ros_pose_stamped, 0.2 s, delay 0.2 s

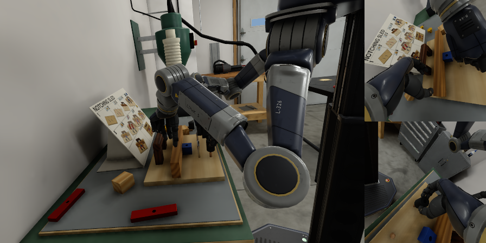R 325 100 99, 0 0 -100, -61 79 0, 25, tips 15 25 124, 24 64 126, 7 65 125, -10 42 56, -22 42 51. L 424 220 155, -1 0 -100, -76 65 0, 49, tips 15 -15 124, 24 -79 126, 7 -79 126, -10 -41 66, -21 -40 59. Base. Camera 131 722 417, 41 -85 -33, -91 -40 -11
right_pose: {position: {x: 0.3247, y: 0.0998, z: 0.0991}, orientation: {x: 0.321, y: -0.947, z: 0.002, w: 0.002}}
right_gripper: {position: 0.0246}
right_thumb: {thumb_x: 0.0147, thumb_y: 0.0254, thumb_z: 0.1242}
right_index: {index_x: 0.0236, index_y: 0.0644, index_z: 0.1256}
right_middle: {middle_x: 0.0066, middle_y: 0.0655, middle_z: 0.1253}
right_ring: {ring_x: -0.0100, ring_y: 0.0425, ring_z: 0.0559}
right_little: {little_x: -0.0216, little_y: 0.0415, little_z: 0.0511}
left_pose: {position: {x: 0.4236, y: 0.2201, z: 0.1545}, orientation: {x: 0.419, y: -0.908, z: -0.001, w: 0.002}}
left_gripper: {position: 0.0491}
left_thumb: {thumb_x: 0.0146, thumb_y: -0.0146, thumb_z: 0.1245}
left_index: {index_x: 0.0238, index_y: -0.0786, index_z: 0.1255}
left_middle: {middle_x: 0.0067, middle_y: -0.0789, middle_z: 0.1257}
left_ring: {ring_x: -0.0096, ring_y: -0.0407, ring_z: 0.0656}
left_little: {little_x: -0.0210, little_y: -0.0396, little_z: 0.0590}
base: {forward: 0.0000, left: 0.0000, turn_left: 0.000}

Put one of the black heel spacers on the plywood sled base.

right_pose: {position: {x: 0.3256, y: 0.0993, z: 0.0979}, orientation: {x: 0.321, y: -0.947, z: 0.001, w: 0.001}}
right_gripper: {position: 0.0096}
right_thumb: {thumb_x: 0.0160, thumb_y: 0.0362, thumb_z: 0.1220}
right_index: {index_x: 0.0226, index_y: 0.0577, index_z: 0.1237}
right_middle: {middle_x: 0.0065, middle_y: 0.0610, middle_z: 0.1239}
right_ring: {ring_x: -0.0102, ring_y: 0.0427, ring_z: 0.0556}
right_little: {little_x: -0.0209, little_y: 0.0407, little_z: 0.0518}
left_pose: {position: {x: 0.4236, y: 0.2201, z: 0.1545}, orientation: {x: 0.419, y: -0.908, z: -0.002, w: 0.002}}
left_gripper: {position: 0.0496}
left_thumb: {thumb_x: 0.0146, thumb_y: -0.0152, thumb_z: 0.1245}
left_index: {index_x: 0.0237, index_y: -0.0785, index_z: 0.1256}
left_middle: {middle_x: 0.0067, middle_y: -0.0787, middle_z: 0.1257}
left_ring: {ring_x: -0.0097, ring_y: -0.0408, ring_z: 0.0652}
left_little: {little_x: -0.0208, little_y: -0.0395, little_z: 0.0590}
